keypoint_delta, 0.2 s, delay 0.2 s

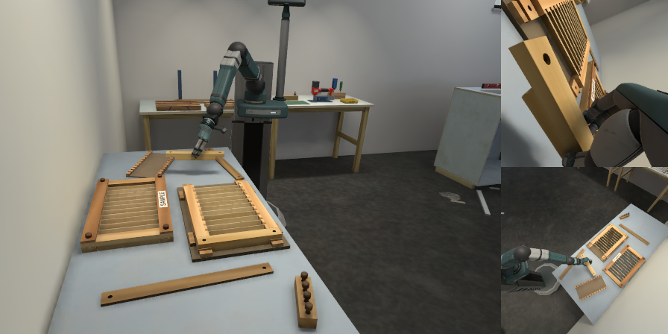R -222 522 1426, -44 88 -19, 8 -18 -98, 33, tips 15 22 124, 21 69 125, 4 71 125. Base. Camera 617, 2 37 93, 100 -5 0

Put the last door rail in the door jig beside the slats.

R500499500501498485499503514t502529491i499482494m500491497 B501500560
